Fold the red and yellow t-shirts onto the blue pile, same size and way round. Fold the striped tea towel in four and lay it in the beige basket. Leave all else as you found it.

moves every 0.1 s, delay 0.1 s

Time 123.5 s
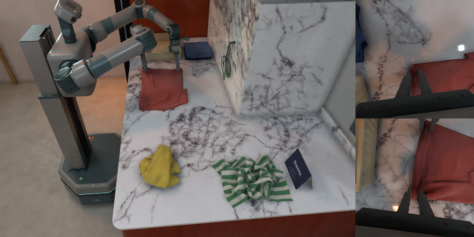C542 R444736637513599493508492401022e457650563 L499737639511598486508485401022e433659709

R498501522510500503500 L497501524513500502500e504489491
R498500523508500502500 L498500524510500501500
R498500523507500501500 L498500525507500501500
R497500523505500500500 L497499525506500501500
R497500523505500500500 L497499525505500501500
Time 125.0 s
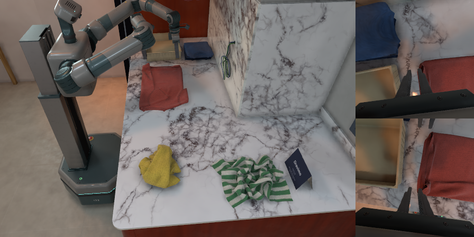C542 R443721653510599506508505400022e454646566 L497721657508600501508500400022e427648711

hold
hold
hold
hold
R502498488499496500520 L499498498500497500508
R507498476499492500500 L500498497499492500500
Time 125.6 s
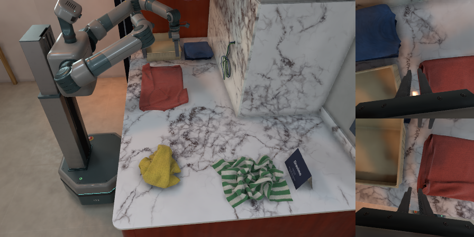C542 R443720653510599506509505401022e454645566 L497720657508600501509500400022e427648711

R514497459498487500500 L500497495499486500500
R520497447498483500500 L500497494499482500500
R523497441497480501500 L500497493499480501500
R524498440497478501500e518507442 L500497494499479501500e505495492
R525498442497478501500e514507444 L501497494498478501500e505495492
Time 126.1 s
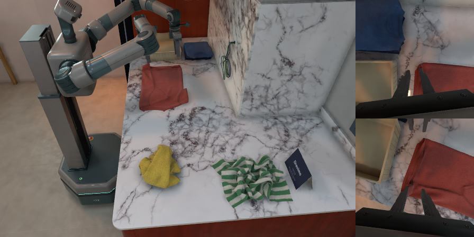C542 R451719632508600505533503406042e462647545 L498719655507600501533499406030e428647709

R526498443497478501500 L501497494499478501500e505496492
R527498444497479501500 L500498493499478501500e506498492
R528499446496479501500 L500498493499479501500e506498492
R528499448496479500500 L500499493499479501500e505497492
R529499450497478500500 L500498493499478501500e505497492
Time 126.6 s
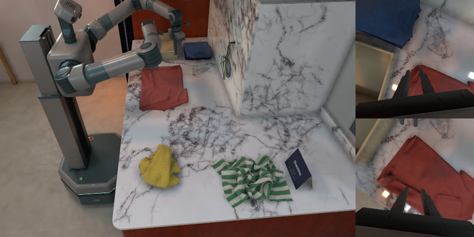C542 R464719609505600503562499421042e466650522 L499719653505600501562498422030e430645707

R530498451497478500500 L500498493499478501500e505497492
R530499452497478501500 L501498493498478501500e505497492
R530499454497479501500 L501499493498479501500
R531500457497479501500 L501500493499479501500
R532501459498478500500 L500502493499479501500
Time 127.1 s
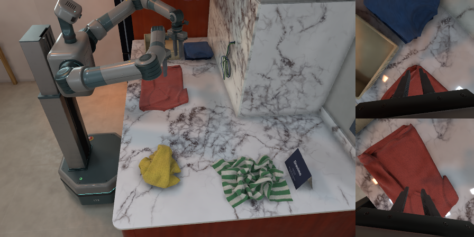C542 R477719589503600501584498445042e466655504 L499719650503600500584497446030e431643704

R533504460498478500500 L500504492500478501500
R534508461499478500500 L500508493500478501500
R535511463499478501500 L501511492500478501500
R537514464499478501500 L501515492499478501500e508503491
R537516466499478501500 L501518492499478501500
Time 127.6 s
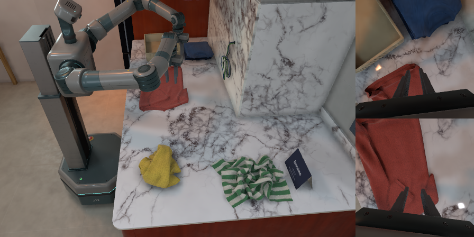C542 R493722573501600500597499476042e465662492 L500723647502600500597499476030e434643701

R539518468499479500500e499515488 L501520493500478501500
R538520470499479500500e500515492 L500521493500479501500
R533517475500482500500e501513496 L500519494500482501500
R526514481500486500500 L500515495499486500500
R515508489500491499500 L500508497
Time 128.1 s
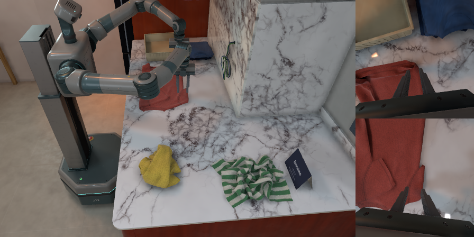C542 R508730561499600500600501504042e465668488 L501731644500600500600500505030e437645698

hold
L498500500500499500500
L498499500
hold
hold
hold
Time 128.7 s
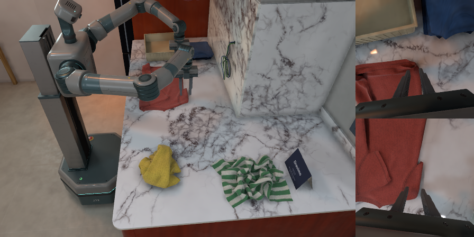C542 R510731560500600500600500508042e465668488 L501732644500600500600500508030e437646698

hold
R499498501 L499499500
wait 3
R498505500500500502500 L499504500500500501500
R498510500500500503500 L499509499500500502500
R498514500499500504500 L499513498500500503500
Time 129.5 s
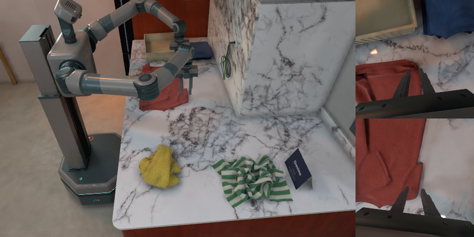C542 R510732561499600500600501508042e465669489 L501733644499600500600501508030e437647698

R499515500499500504500 L499513498
R498515500500500504500 L498513498500500502500
R498514499500500503500 L498512498500500502500
R498509499 L498509498500500502500
R498505500 L499504499
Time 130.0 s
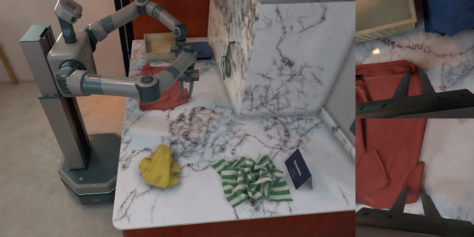C542 R510739561494600499599506508042e466673490 L501739644495600500600505508030e440650696

hold
R499500500
hold
hold
R499499500500500500494 L499501500500500500494
hold
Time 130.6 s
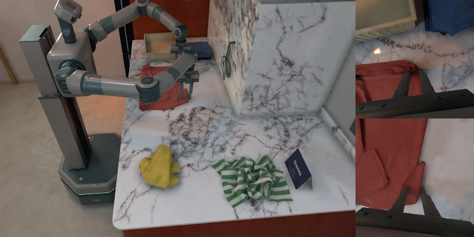C542 R510739561493600499599507508040e466674491 L501739644495600500600505508030e440651696

R499500500500500500494
L499501500500500500494
R499500500500500500494
L499501500500500500494
R500500500500500500494
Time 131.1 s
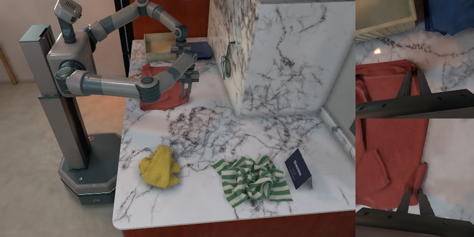C542 R509739561493600499599507508024e466674491 L500739643495600500600505508013e440651696

L499501500499500500495
R500500499500500500494
L499501500500500500497
R499500499500501499496
hold
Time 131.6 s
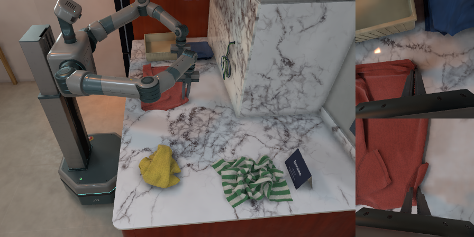C542 R510739561493600499599507508008e466674491 L500739643494600500600506508003e440651696

R499500500500500500497
L499502500500500499497
hold
hold
R500500500500500499497 L499501500499500500504
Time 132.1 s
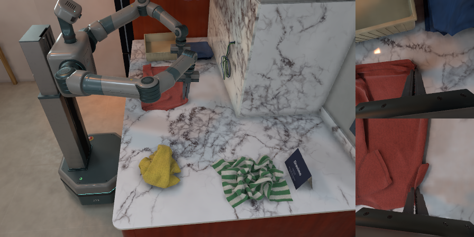C542 R509739561493600499599507508005e466674491 L500739643495600500600505508003e440651696

R500500500500500499504
hold
L499502500500500500500
hold
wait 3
R499495500500500498490 L499497500500500498490
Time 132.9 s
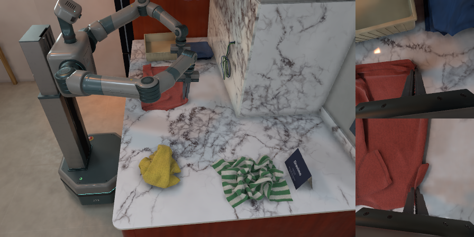C542 R510739561493600499599507508005e466674491 L500739643495600500600505508003e440651696

R498490499501500496500 L498493500500500496500e496493502
R495482499501500493500 L496486499500500492500
R491476499501500490500e494483487 L493480499501500490500
R486474499501500489500 L488478499501500488500
R483475499501500489500 L485479499501500488500
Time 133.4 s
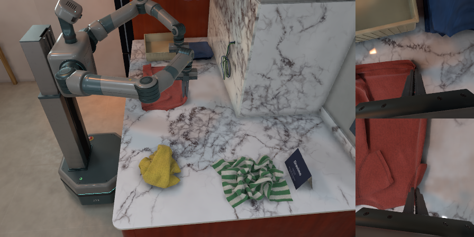C542 R508733561502600500600498508005e464668485 L499735643504600500600496508003e435645700

R479478498501500489500 L482482498500500488500
R477481498501500489500 L481485498501500489500
R474485498501500489500 L478488498501500489500
R473487498501500489500 L476490498501500489500e482488513
R471492498501500489500 L475494499501500489500e483490513
